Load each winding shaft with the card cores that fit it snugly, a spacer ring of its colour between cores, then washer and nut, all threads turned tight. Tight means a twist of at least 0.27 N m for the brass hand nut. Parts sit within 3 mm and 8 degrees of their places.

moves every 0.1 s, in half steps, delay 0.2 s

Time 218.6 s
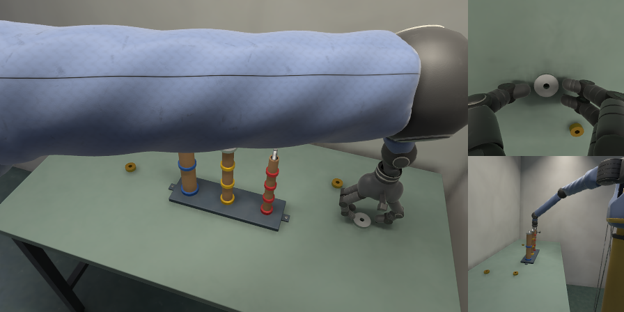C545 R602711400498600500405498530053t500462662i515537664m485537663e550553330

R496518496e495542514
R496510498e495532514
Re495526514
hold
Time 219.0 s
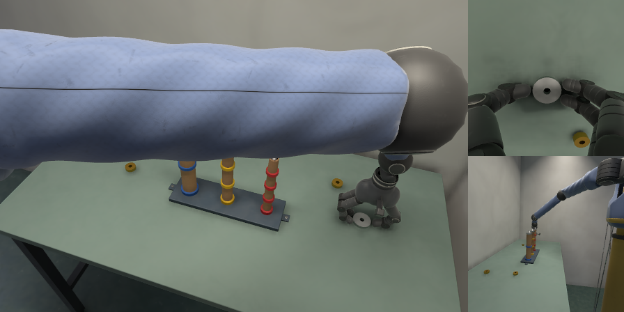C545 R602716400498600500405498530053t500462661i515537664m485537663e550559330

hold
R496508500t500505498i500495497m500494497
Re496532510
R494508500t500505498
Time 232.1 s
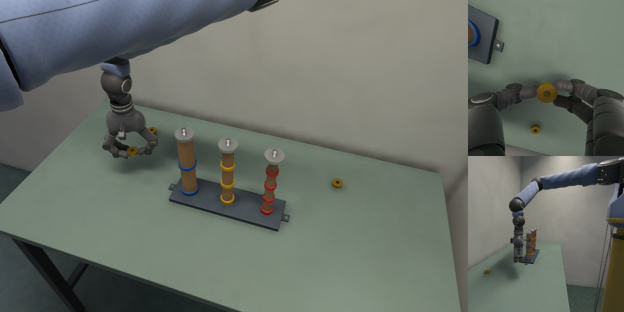C545 R428695445498600500400498491025t500475658i515521660m485523660e511549406

R523446485498460500500
R521446487498460498500
R522446489500462498500
R521446487500462500500e527488469
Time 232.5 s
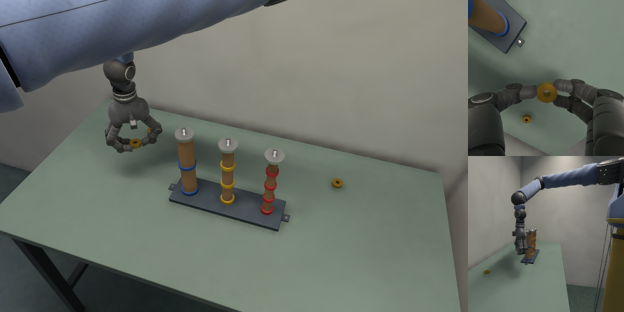C545 R433684443498600499407498464025t500475658i515521660m485522660e517544400

R523446487500462500500
R521446487500460500500
R523446487500460498500
R521446485500462498500
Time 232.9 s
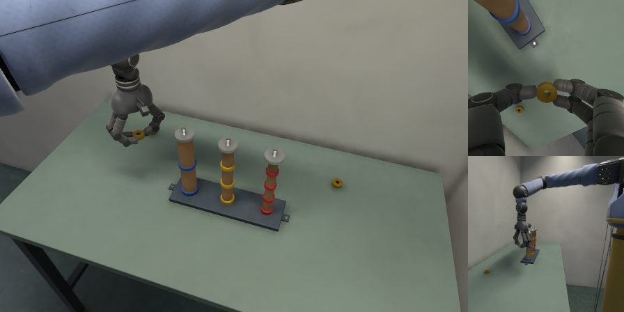C545 R437673441498600499420498439025t500475658i515521660m485522660e523541393

R521446487500462500500
R521448487498460500500
R523454487498460500500e519490471
R523458487500462498500e517494473
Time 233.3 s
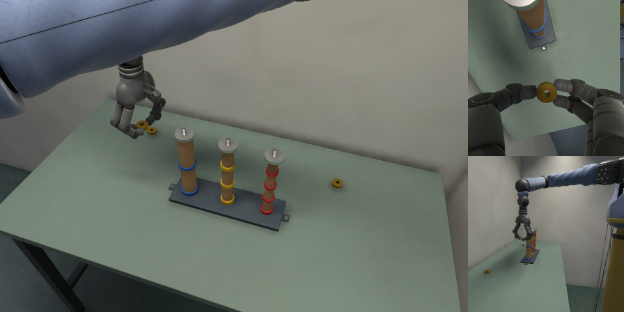C545 R442663439499600499441498419025t500475658i515521660m485522660e527537386

R523462487500462500500e517494471
R521466487500462500500e513480475
R521470487500462500500e511468477
R521474487500460498500e505470484
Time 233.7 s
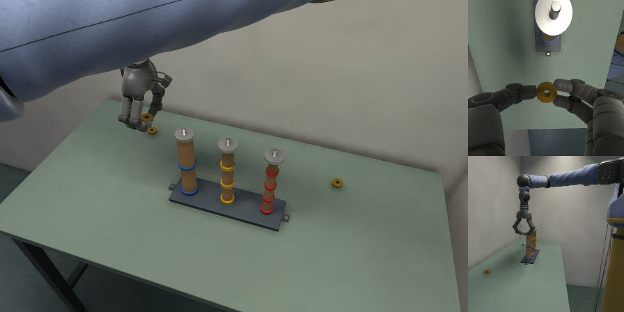C545 R447655437499600498466498406025t500475658i515521660m485522660e531535380

R521478487500460498500e507472482
R523480487500462500500e505462480
R523482487500462500500
R523484487500460500500
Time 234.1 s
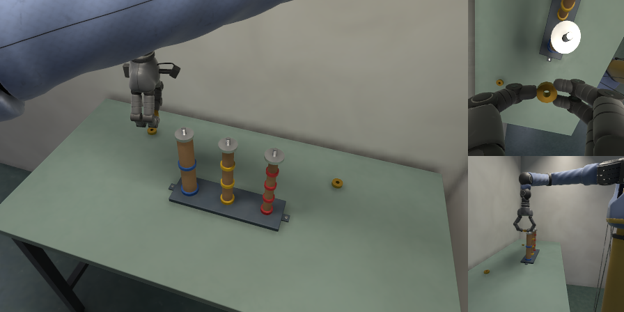C545 R452650435500600498494498400025t500475658i515521660m485522660e533529375

R521486487500460500500
R521488487500462500500
R521490485500462500500
R521492485500460500500
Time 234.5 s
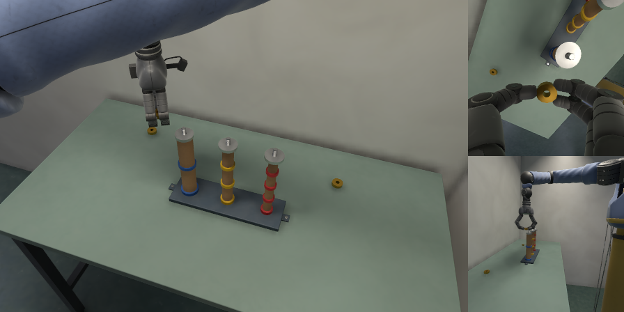C545 R456648432500600498522498403025t500475658i515521660m485522660e535523371

R523492487500460500500e509490478
R523494487500462500500e509492478
R521496487500462500500e509492480
R521496487500462500500
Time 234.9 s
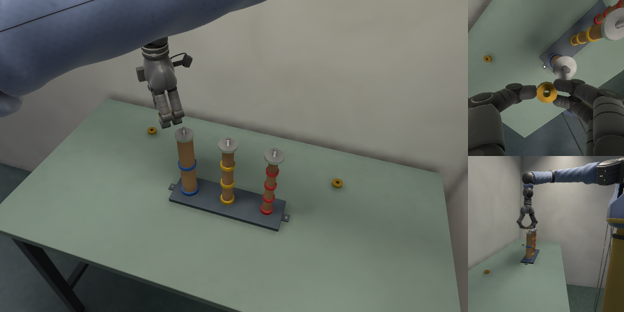C545 R461647430500600498549498413025t500475658i515521660m485522660e537519366

R521496487500462500500
R521500487500460500500
R521500487500460500500
R523500487500462500500
